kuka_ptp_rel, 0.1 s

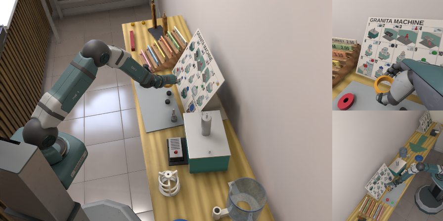R joints 23 55 93 -18 50, 710 -239 898, 52 28 -81, 48 -88 0, 52, tips 15 15 124, 24 81 126, 6 83 125. Torso joints 692. Base. Camera -386 -654 1954, 63 25 -74, 31 -95 -6

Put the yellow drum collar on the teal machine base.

PTP_REL {A1 1.69, A2 -2.82, A3 2.84, A4 -0.37, A5 0.19}
GRIP(36.6)
